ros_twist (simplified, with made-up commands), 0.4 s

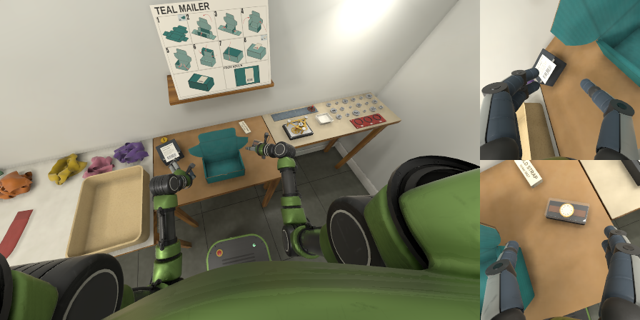R 593 -228 101, 59 -9 -80, -22 -97 -5, 126, tips 0 -76 145, 12 74 147, -12 74 147. L 527 190 157, 85 13 -52, -34 -62 -71, 64, tips 0 41 146, 12 -40 147, -12 -40 147. Base. Camera 99 -13 851, 51 -10 -86, -19 -98 0

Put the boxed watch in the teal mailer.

right_twist: {linear: {x: 0.092, y: -0.066, z: -0.045}, angular: {x: 0.01, y: 0.15, z: -0.35}}
right_gripper: {position: 0.126}
right_thumb: {thumb_x: 0.000, thumb_y: 0.000, thumb_z: 0.000}
right_index: {index_x: 0.000, index_y: 0.000, index_z: 0.000}
right_middle: {middle_x: 0.000, middle_y: 0.000, middle_z: 0.000}
left_twist: {linear: {x: 0.020, y: 0.082, z: 0.005}, angular: {x: 0.49, y: 0.04, z: -0.51}}
left_gripper: {position: 0.064}
left_thumb: {thumb_x: 0.000, thumb_y: 0.000, thumb_z: 0.000}
left_index: {index_x: 0.000, index_y: 0.000, index_z: 0.000}
left_middle: {middle_x: 0.000, middle_y: 0.000, middle_z: 0.000}
cmd_vel: {linear: {x: 0.000, y: 0.000}, angular: {z: 0.000}}
